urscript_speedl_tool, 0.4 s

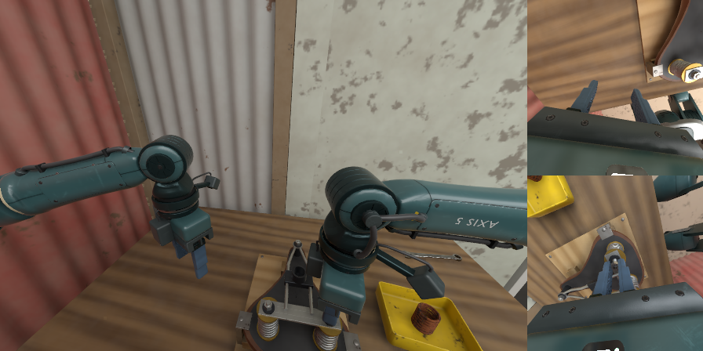R 109 317 187, 0 100 1, -38 1 -92, 12. L -142 293 262, 0 100 1, 77 0 -64, 60. Base. Camera 469, 0 40 92, 100 0 0

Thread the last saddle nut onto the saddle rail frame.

speedl(in_tool([0.003, -0.003, 0.000, 0.00, 0.00, 0.00]), a=5) # right
rq_move(255) # right
speedl(in_tool([0.000, 0.000, 0.000, 0.00, 0.00, 0.00]), a=5) # left
rq_move(115) # left
set_base([0.000, 0.000, 0.000])
